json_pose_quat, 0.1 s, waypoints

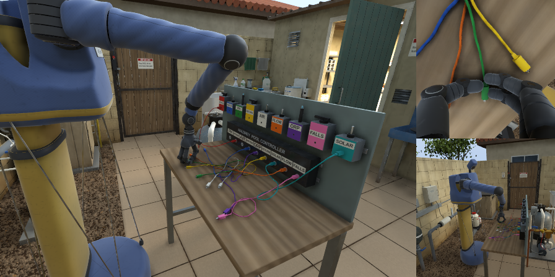R 551 26 1, 0 0 -100, -81 -59 0, 3, tips 0 -16 157, 15 6 159, -15 14 159. Base. Camera 278 -1074 550, 31 89 -33, 94 -33 2
{"arm": {"position": [0.551, 0.026, 0.001], "rotation": [0.001, 0.892, -0.452, -0.002], "gripper": 0.003, "thumb": [0.000, -0.016, 0.157], "index": [0.015, 0.006, 0.159], "middle": [-0.015, 0.014, 0.159]}, "base": [0.000, 0.000, 0.000]}

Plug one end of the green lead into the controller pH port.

{"arm": {"position": [0.552, 0.026, 0.010], "rotation": [0.000, 0.893, -0.449, -0.002], "gripper": 0.000, "thumb": [0.000, 0.002, 0.147], "index": [0.015, -0.010, 0.149], "middle": [-0.015, -0.003, 0.150]}}
